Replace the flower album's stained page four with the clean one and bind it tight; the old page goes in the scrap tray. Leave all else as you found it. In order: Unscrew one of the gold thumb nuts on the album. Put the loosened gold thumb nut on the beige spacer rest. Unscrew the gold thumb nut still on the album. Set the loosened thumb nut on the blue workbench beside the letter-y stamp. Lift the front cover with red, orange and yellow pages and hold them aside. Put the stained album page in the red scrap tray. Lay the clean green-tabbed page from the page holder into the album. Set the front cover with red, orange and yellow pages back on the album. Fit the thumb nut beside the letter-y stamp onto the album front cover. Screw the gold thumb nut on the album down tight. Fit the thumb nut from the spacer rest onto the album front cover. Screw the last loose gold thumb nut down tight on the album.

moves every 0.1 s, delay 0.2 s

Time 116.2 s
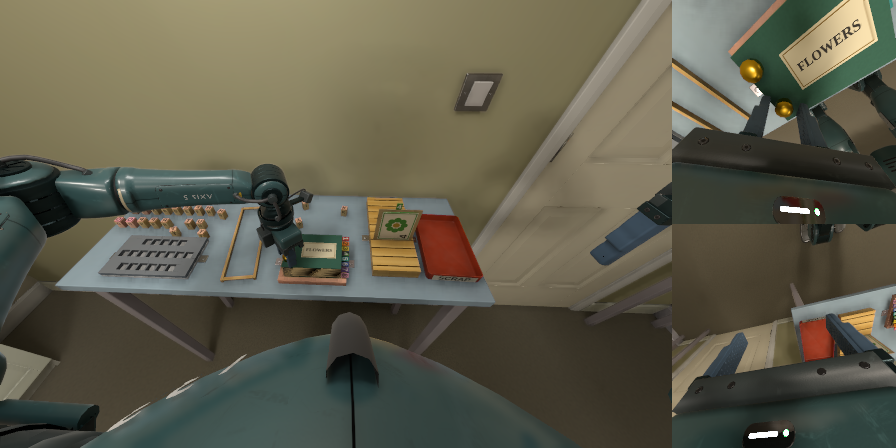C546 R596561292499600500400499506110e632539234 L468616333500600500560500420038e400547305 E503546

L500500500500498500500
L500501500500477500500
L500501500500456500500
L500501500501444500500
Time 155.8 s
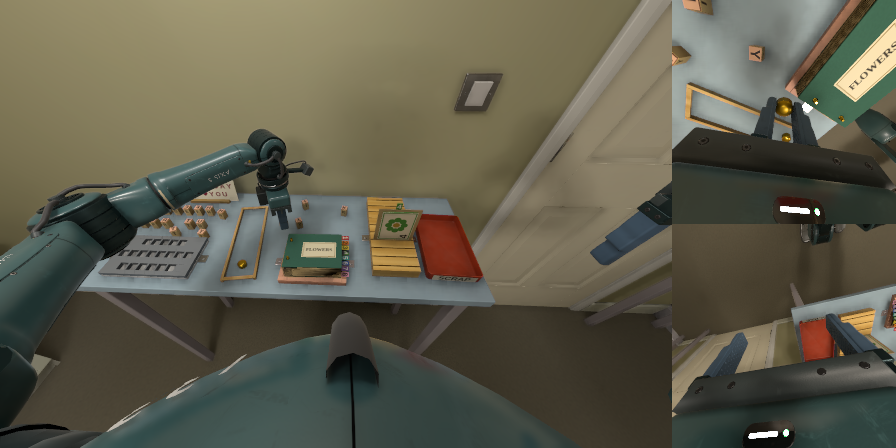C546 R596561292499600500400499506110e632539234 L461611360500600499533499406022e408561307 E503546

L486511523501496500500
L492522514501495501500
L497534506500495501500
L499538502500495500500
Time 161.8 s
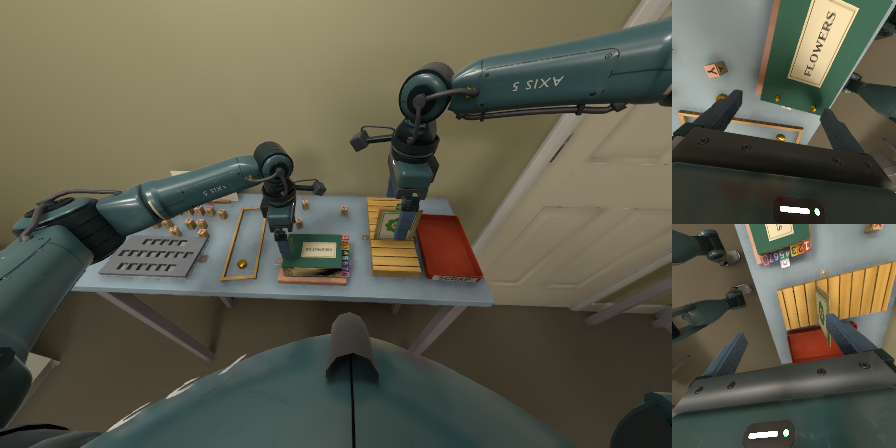C546 R527580334500600500505500600110e590508294 L469612344500600500501500400110e405562305 E503546

L502500497
hold
hold
L499501501
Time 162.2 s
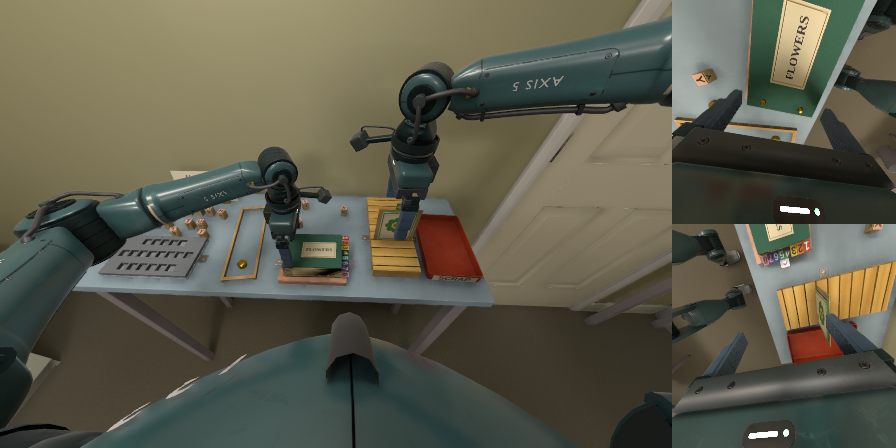C546 R527580334500600500505500600110e590508294 L471612340500600500497500400110e405562305 E503546

L499504501
L500506501500500499500
L500506500
L500505500
L500506500
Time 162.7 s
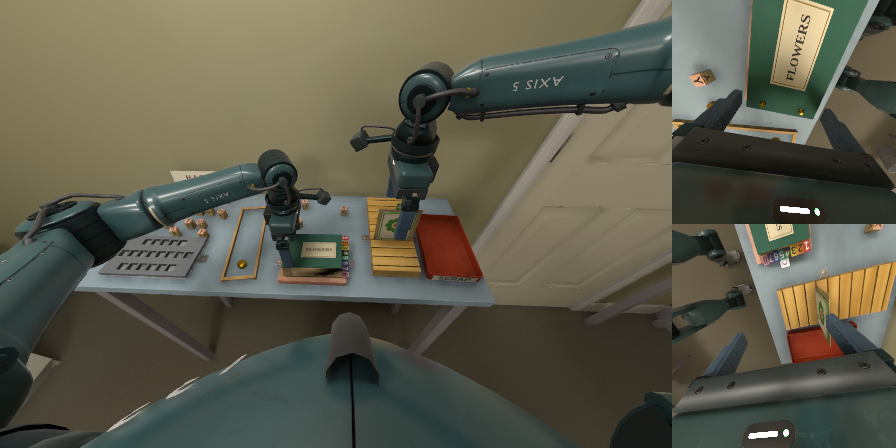C546 R527580334500600500505500600110e590508294 L471613341500600500497500400110e405563305 E503546

L500506501
L500506500
L500506500
L500506500
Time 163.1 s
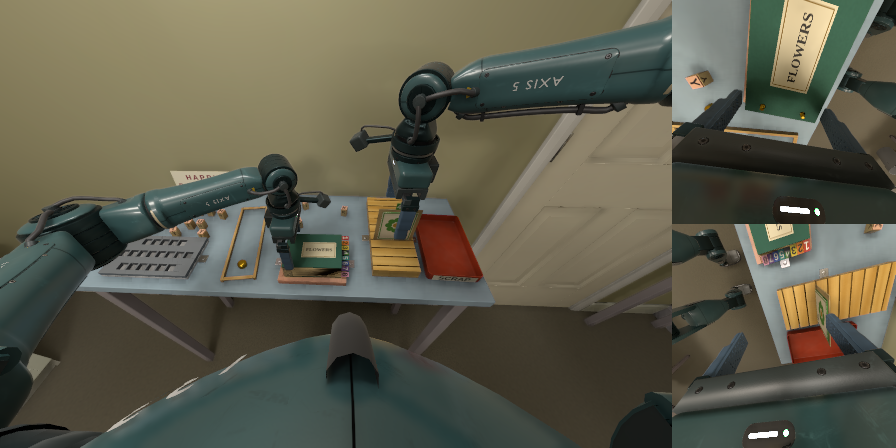C546 R527580334500600500505500600110e589508294 L471616341501600500497500400110e405564304 E503546

L500506500
L500506500
L500506500
L500506500
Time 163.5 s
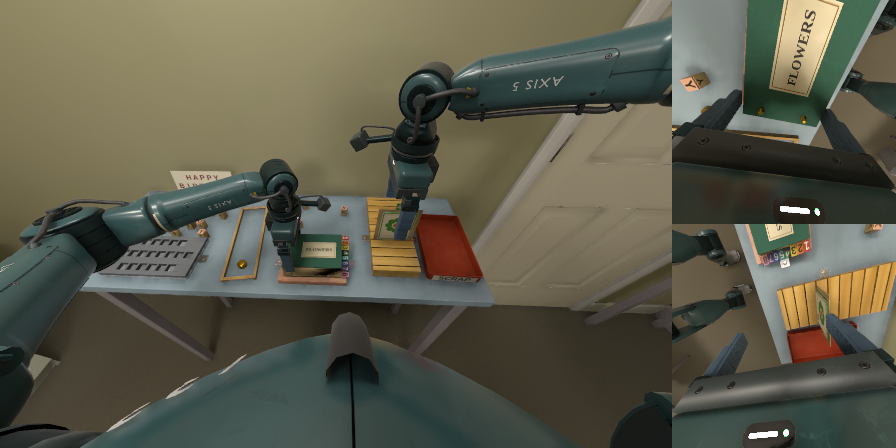C546 R527580334500600500505500600110e590508294 L471618341501600500497500400110e405565304 E503546

L500506500
L499505500
L500503500
hold
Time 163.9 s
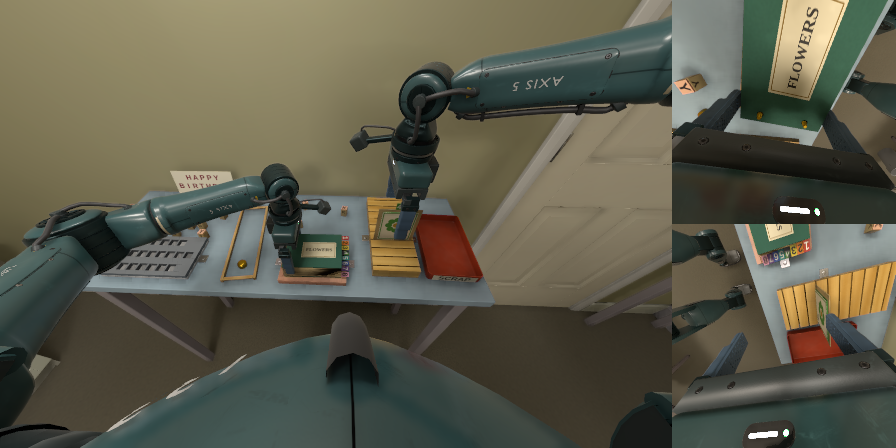C546 R527580334500600500505500600110e590508294 L471621341501600500497500400110e405566304 E503546

L500500500
hold
hold
L500500500500500500483
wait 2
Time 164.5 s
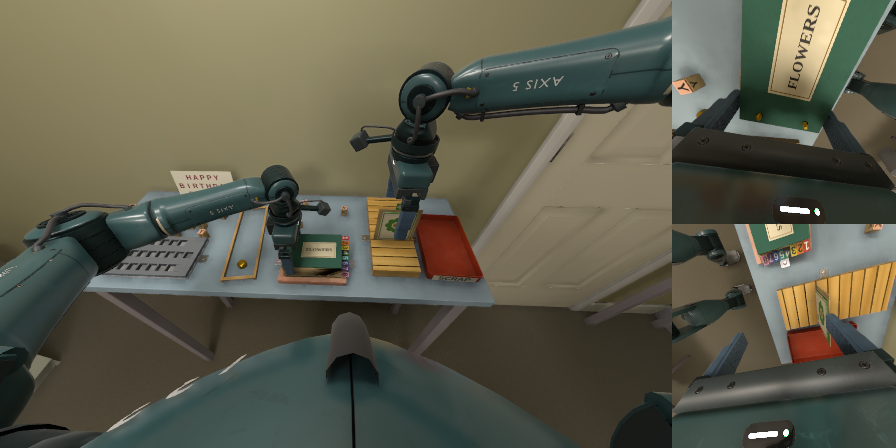C546 R527580334500600500505500600110e590508294 L471621341501600500497500400110e405566303 E503546

hold
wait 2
L500498500
L500495500
L500489500
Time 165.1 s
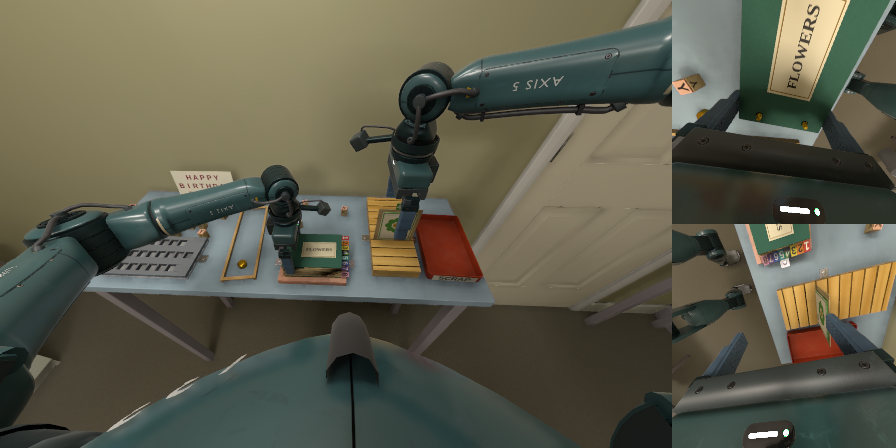C546 R527580334500600500505500600110e590508294 L471621341501600500497500400107e405566303 E503546

L500485500
L500482500
R499500500500500500460 L500481500
R495501502500500500460 L498484500
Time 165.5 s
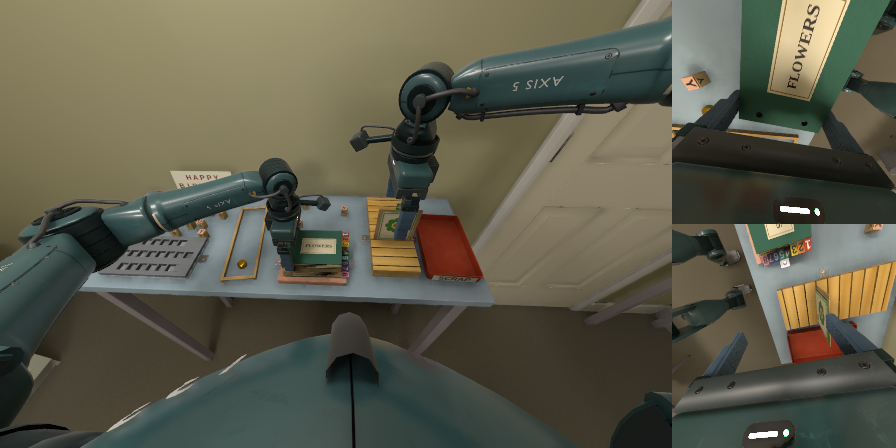C546 R527580334500600500505500600110e590508294 L471617341500600500497500400107e405565304 E503546

R488504504500500500460 L495488501
R476507508500500500460 L486493501
R467511512500500500460 L476496501
R464516513500500500460 L464499501
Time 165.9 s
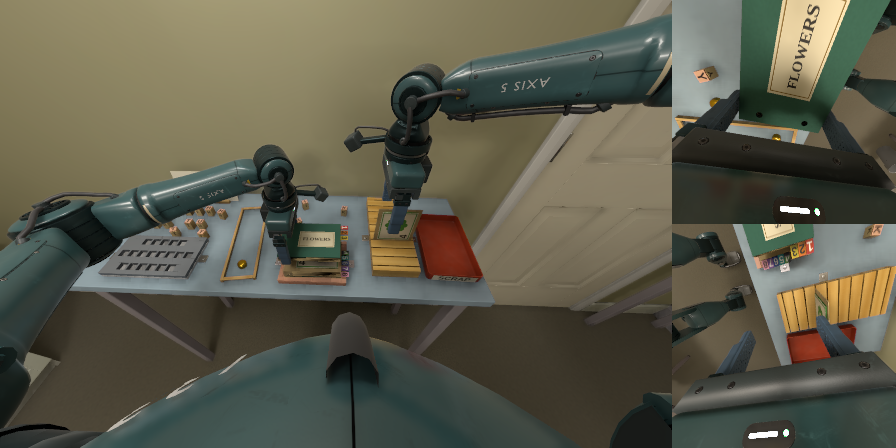C546 R524581335500600500505500600081e587508295 L469610341501600500497500400107e404562304 E503546

R468521512500500500460 L456499502
R477527509500500500463 L452498502
R486533506e482515510 L452498502
R491538504 L452499502
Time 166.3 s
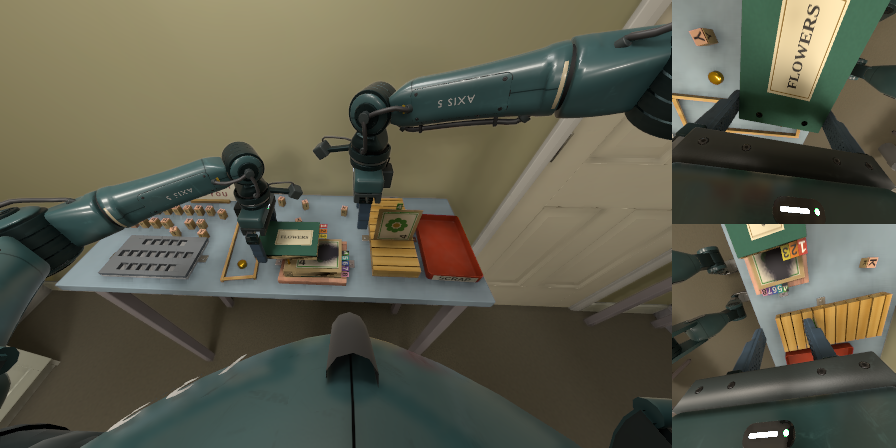C546 R510588340500600500505500600049e575513302 L454610342501600500497500400107e394560299 E503546

R493540504500499500500 L452499502
R494538503 L456498502
R495532503 L462498502
R496521502 L473499501
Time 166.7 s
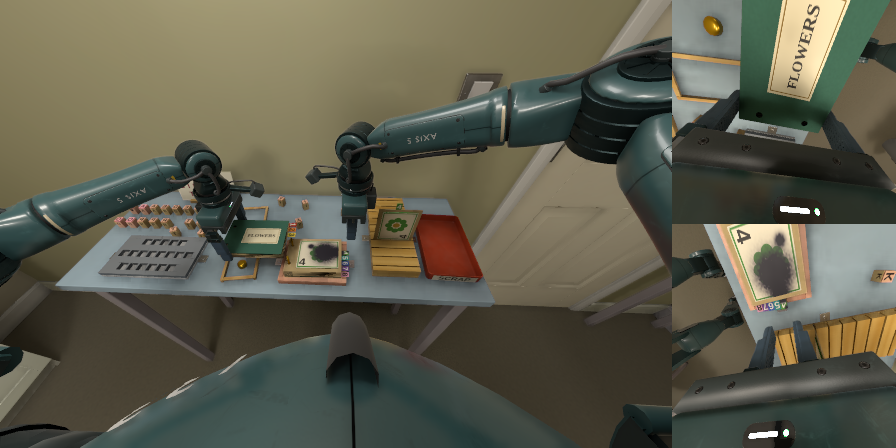C546 R506604342501600499504501600026e568520306 L434609343500600500497500400107e383558289 E503546

R498513501 L483499500
R499506501 L492499500
hold
hold
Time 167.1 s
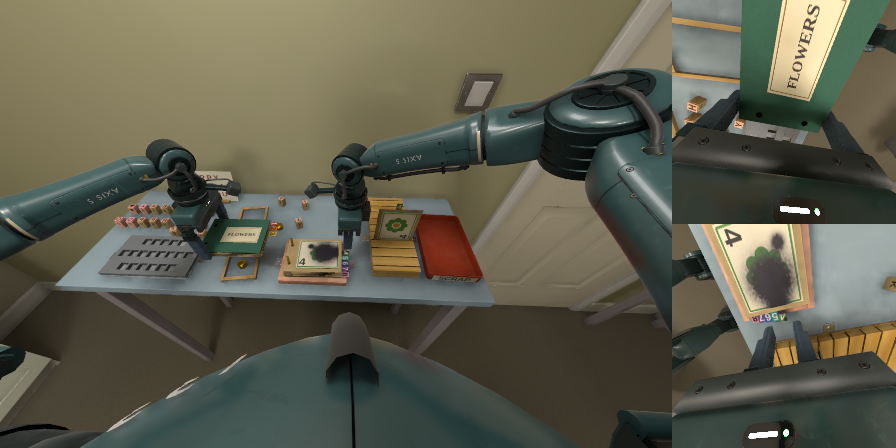C546 R505613343500600499504501600026e565527308 L424609343500600501497501400107e378556283 E503546

hold
R500501499
R500504499
R500508499500499500500 L500500500499500499500
R500511499
R499512499
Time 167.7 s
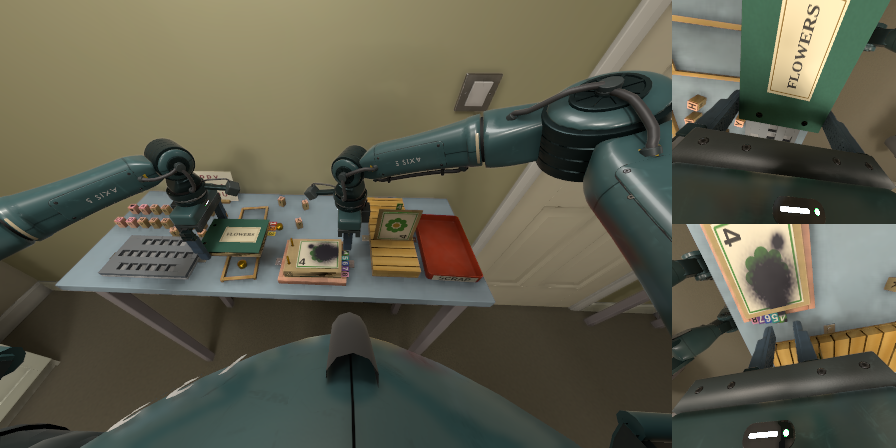C546 R505613343500600500504500600026e565527308 L423609343500600501497501400107e378555283 E503546

R499513499
R500511499
R500509499
R500508499
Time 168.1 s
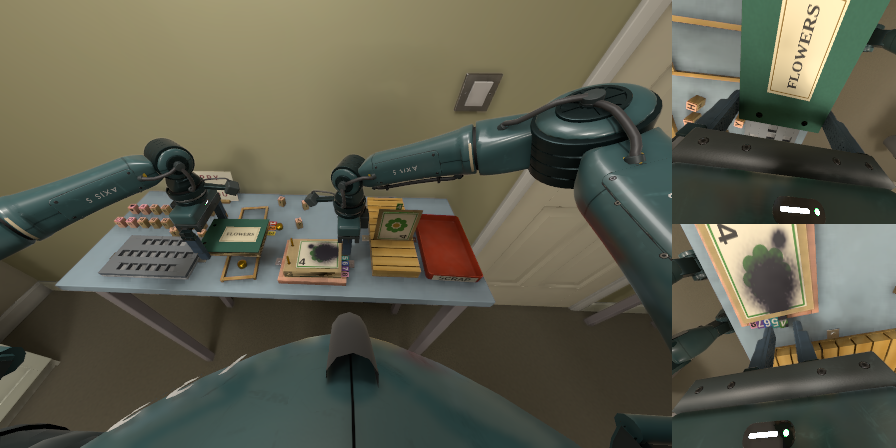C546 R504618342500600500503500600026e564530309 L423609343501600500497500400107e378555283 E503546

R500508500
R500506500
R500504500
R500502500
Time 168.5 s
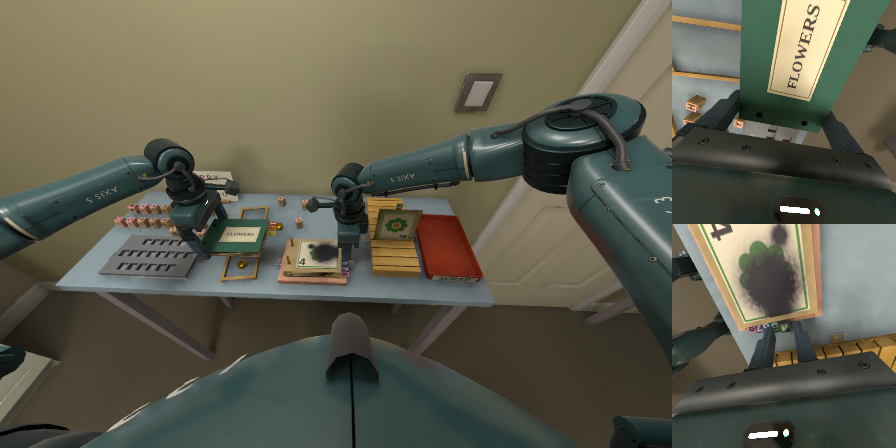C546 R505622342500600500503500600026e563532309 L423609343501600500497500400107e378556283 E503546

hold
hold
R500500500500500500483
hold
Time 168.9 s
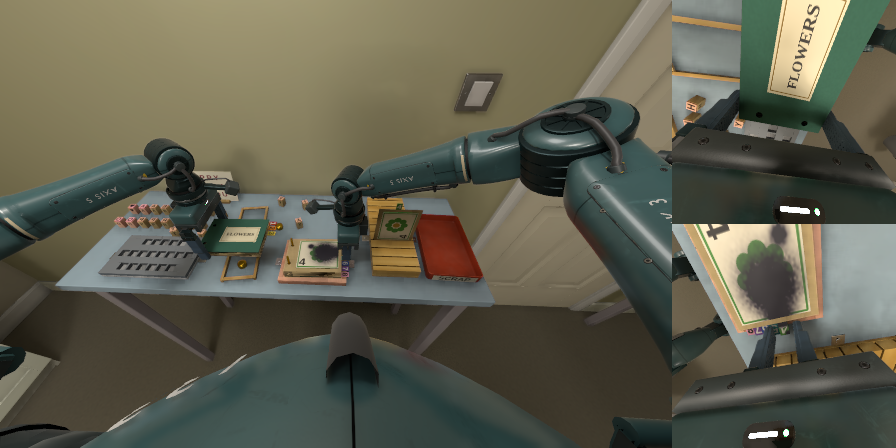C546 R505623342500600500503500600026e563533309 L423609343501600500497500400107e378556283 E503546

hold
hold
hold
hold
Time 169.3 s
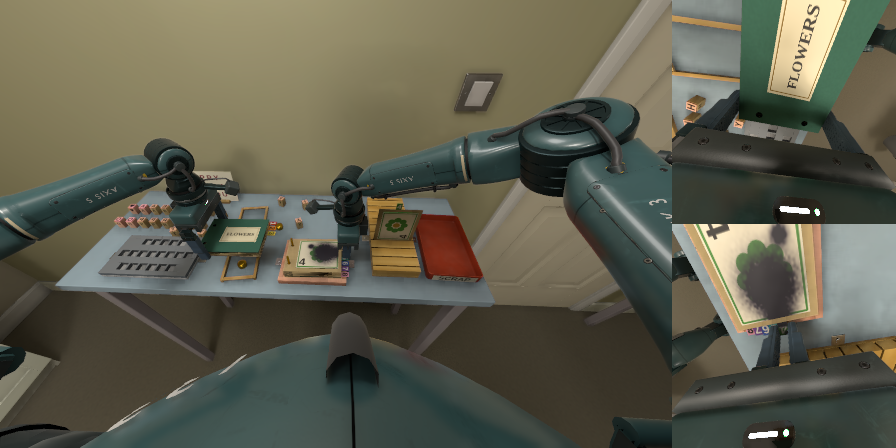C546 R504623342500600500503500600012e563533309 L423609343501600500497500400107e378556283 E503546

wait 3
R500498500500500501500
R500496500
R500494500500501502500
R500493499500501502500
R500492500500500502500
R500492500
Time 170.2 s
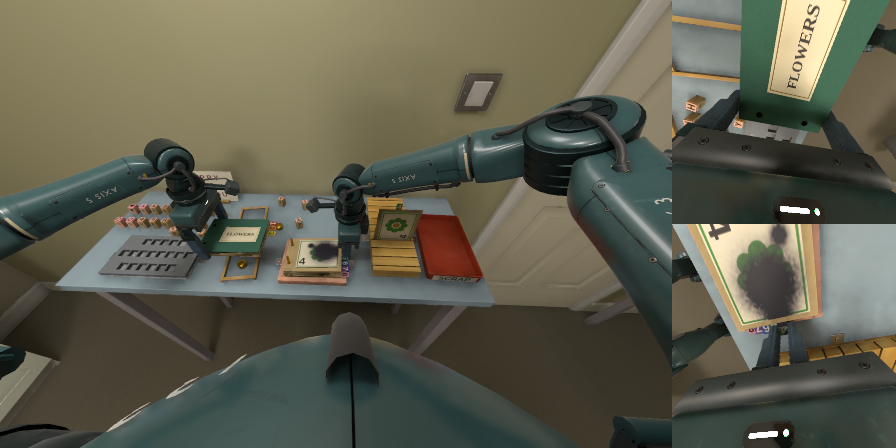C546 R504622342499600500503500600012e564532309 L423609343501600500497500400107e378556283 E503546

R500492500
R500491500
R500490500
R500490500500500501500
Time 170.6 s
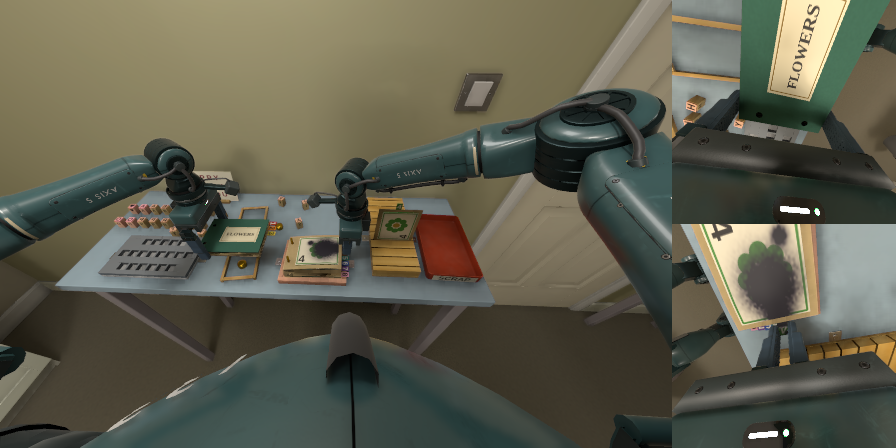C546 R504618342497600500503500600012e566531309 L423609343501600500497500400107e378556283 E503546

R500492500
R500494500
R500496500e499494499
hold
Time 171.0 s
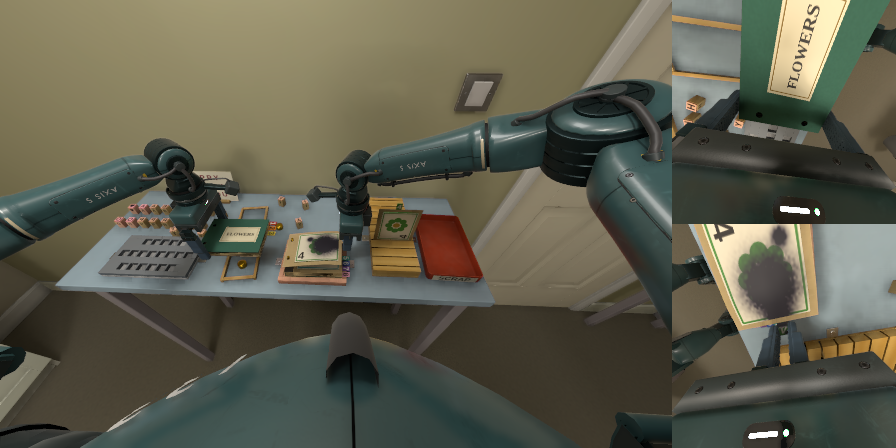C546 R505615342496600500503500600012e567528308 L423609343501600500497500400107e378556283 E503546

hold
hold
R500496500500502500500
R500491500500504500500
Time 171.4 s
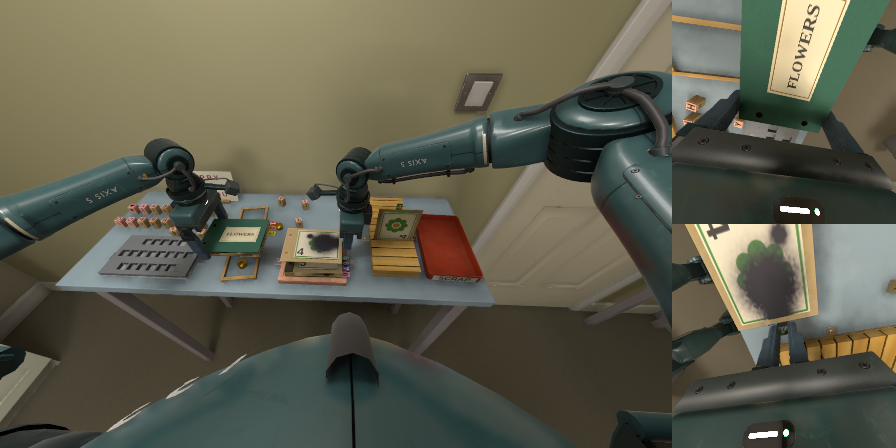C546 R505613342496600500503500600012e567527308 L423609343501600500497500400107e378556283 E503546

R500482500500508500500
R500474500500512500500
R500466500500516500500
R500462500500518499500
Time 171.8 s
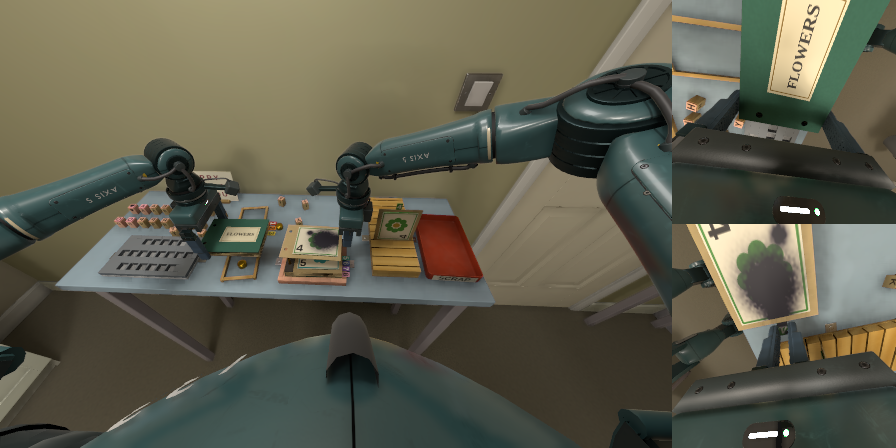C546 R505610342496600500509500600012e567525308 L423609343501600500497500400107e378555283 E503546

R501461500500519499500
R503462500500519500500
R509468499499519500500
R516476498499519500500
